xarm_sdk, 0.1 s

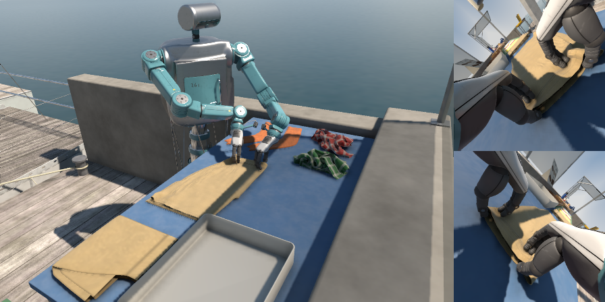R 491 42 18, 10 -6 -99, 83 -55 12, 30, tips 15 21 125, 21 66 126, 4 65 126. L 588 117 18, 6 -11 -99, -50 86 -13, 28, tips 15 -23 125, 21 -66 126, 4 -66 126. Base. Camera 1732 -482 752, -83 31 -46, 37 93 -3
right.set_servo_cartesian([491.2, 41.8, 18.2, 173.0, -0.3, 56.7])
right.set_gripper_position(264)
right.move_thumb(14.7, 20.5, 124.6)
right.move_index(21.2, 65.7, 125.6)
right.move_middle(4.1, 65.0, 125.9)
left.set_servo_cartesian([587.9, 116.9, 18.4, -172.7, 0.0, -149.7])
left.set_gripper_position(251)
left.move_thumb(14.9, -22.8, 124.7)
left.move_index(20.9, -65.9, 125.5)
left.move_middle(4.3, -66.3, 126.0)
base.move(0.0, 0.0, 0.0)

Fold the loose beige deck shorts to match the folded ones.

right.set_servo_cartesian([494.2, 38.8, 14.3, 171.6, 0.1, 56.4])
right.set_gripper_position(167)
right.move_thumb(14.6, 26.4, 124.5)
right.move_index(21.2, 59.7, 125.6)
right.move_middle(4.1, 59.0, 125.4)
left.set_servo_cartesian([588.8, 114.5, 14.4, -171.8, 0.0, -149.7])
left.set_gripper_position(155)
left.move_thumb(14.8, -29.2, 124.8)
left.move_index(20.9, -60.4, 125.5)
left.move_middle(4.3, -59.8, 125.0)
base.move(0.0, -0.1, 0.0)
